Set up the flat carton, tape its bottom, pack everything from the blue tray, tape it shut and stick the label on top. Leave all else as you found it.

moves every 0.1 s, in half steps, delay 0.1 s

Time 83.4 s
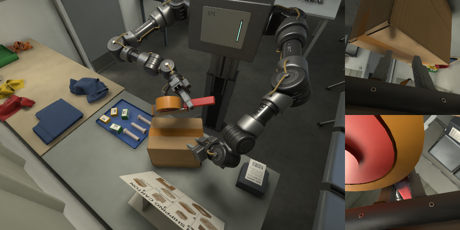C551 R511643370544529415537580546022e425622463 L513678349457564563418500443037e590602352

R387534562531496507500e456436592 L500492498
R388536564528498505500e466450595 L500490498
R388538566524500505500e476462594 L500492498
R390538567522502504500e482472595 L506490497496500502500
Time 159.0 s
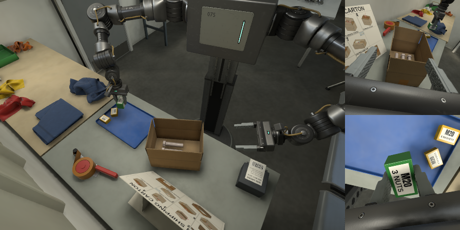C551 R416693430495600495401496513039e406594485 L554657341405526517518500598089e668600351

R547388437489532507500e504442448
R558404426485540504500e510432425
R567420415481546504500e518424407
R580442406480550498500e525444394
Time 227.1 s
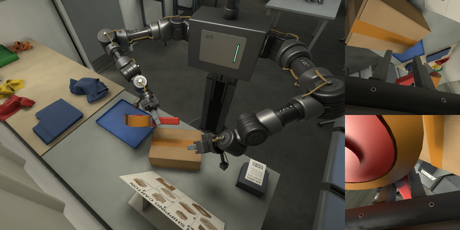C551 R474676375541554426526571565022e411621476 L514673341446577534417457466037e610598338

R386542554520508502500e497492566 L562442470436518515500
R388542554522512500500e498494554 L574460468437518509500
R386542554524514499500e499488542 L584470463435516507500
R386544554526514497500 L595486462434516501500e591482518
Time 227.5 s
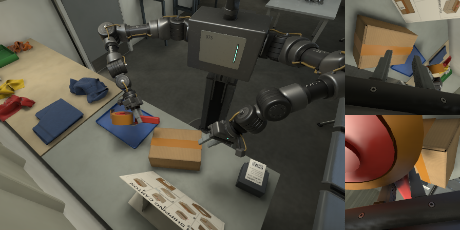C551 R449685386537564433530560574022e410619490 L525660336440580504420440500037e626583342

R386542552526514497500 L601490459434516497500e597506514
R384544552531516495500 L607496455434514493500
R384544550535516492500 L612496454435514491500e603532519
R386544546539514490500 L611498456435512487500e598542521
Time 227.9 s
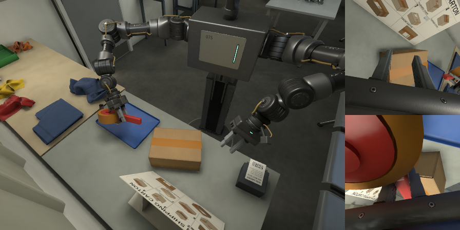C551 R422696398534576445542540581022e410618493 L549657327441574469421454540037e651585347

R387544544543514489500 L611498458435510483500e594542526
R397538539541512488500 L601498461442508480500e584542527
R408534534539510490500 L588496465450506481500e574554526
R425526528533508493500 L573498472460504484500e564554525
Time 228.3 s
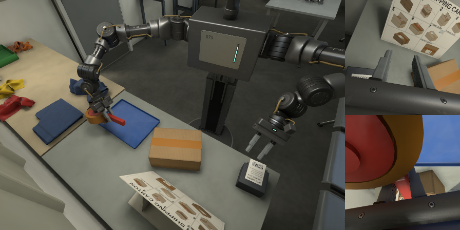C551 R402703406537585462552515584022e410617481 L568657320445564446421482559037e666591351

R458512514520504498500 L544500485477500489500e537530516
hold
R498500500
hold
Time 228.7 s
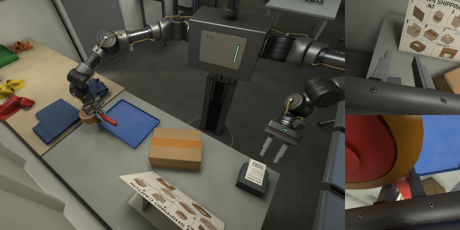C551 R392707409539588474555500583022e413619465 L578657316450557435421500561037e674598355

L500498500
L502500498
hold
R502496500
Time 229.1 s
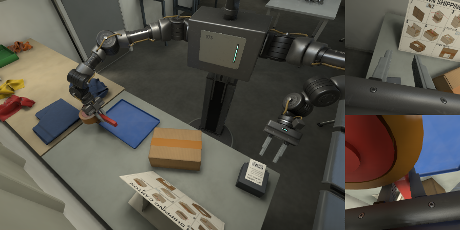C551 R392707409539588474555500583022e413619465 L578656316450558435421500561037e674598355

R504496502 L502500504
L500500504
hold
R500496500
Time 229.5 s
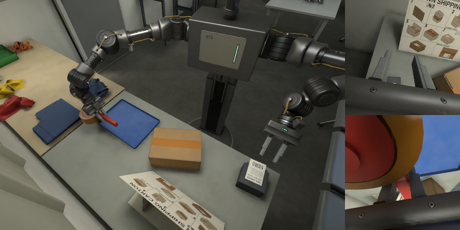C551 R393707409539588474555500584022e413618465 L578656317450558435421500561037e674598355

hold
hold
B505500504
B518500512
